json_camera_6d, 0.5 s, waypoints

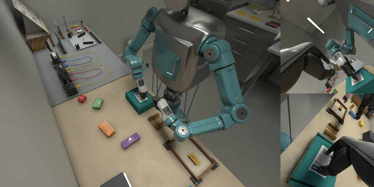R 6 0 1004, -11 46 88, 39 83 -39, 29, tips 15 17 124, 15 77 125, 6 44 74. L 77 47 827, -46 -17 87, 32 88 34, 12, tips 15 -27 124, 15 -66 126, 7 -44 74. Base. Camera 835, 0 -67 -74
{"right": {"position": [0.006, 0.000, 1.004], "rotation": [0.913, -0.299, 0.275, 0.391, 0.834, -0.390], "gripper": 0.029, "thumb": [0.015, 0.017, 0.124], "index": [0.015, 0.077, 0.125], "middle": [0.006, 0.044, 0.074]}, "left": {"position": [0.077, 0.047, 0.827], "rotation": [0.829, -0.435, 0.351, 0.317, 0.883, 0.345], "gripper": 0.012, "thumb": [0.015, -0.027, 0.124], "index": [0.015, -0.066, 0.126], "middle": [0.007, -0.044, 0.074]}, "base": [0.000, 0.000, 0.000]}

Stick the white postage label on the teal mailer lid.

{"right": {"position": [0.001, -0.017, 0.993], "rotation": [0.913, -0.300, 0.276, 0.392, 0.832, -0.392], "gripper": 0.029, "thumb": [0.015, 0.016, 0.124], "index": [0.015, 0.078, 0.126], "middle": [0.006, 0.044, 0.074]}, "left": {"position": [0.077, 0.047, 0.827], "rotation": [0.829, -0.435, 0.351, 0.317, 0.884, 0.345], "gripper": 0.013, "thumb": [0.015, -0.027, 0.124], "index": [0.016, -0.066, 0.126], "middle": [0.007, -0.044, 0.074]}, "base": [0.000, 0.000, 0.000]}
